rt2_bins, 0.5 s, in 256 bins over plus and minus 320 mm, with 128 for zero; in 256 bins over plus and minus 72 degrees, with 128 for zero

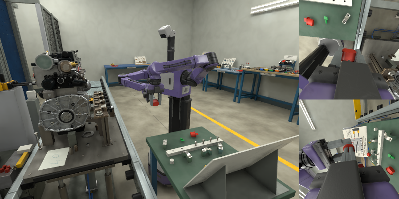R 485 213 271, 50 85 -16, -8 -14 -99, 3. L 499 244 267, 0 0 -100, 87 -50 0, 41. Base. Camera 1169 886 587, -66 -69 -30, -72 70 -2

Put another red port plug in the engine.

0 128 128 128 128 128 128 255 128 128 128 127 128 128 100 128 128 128
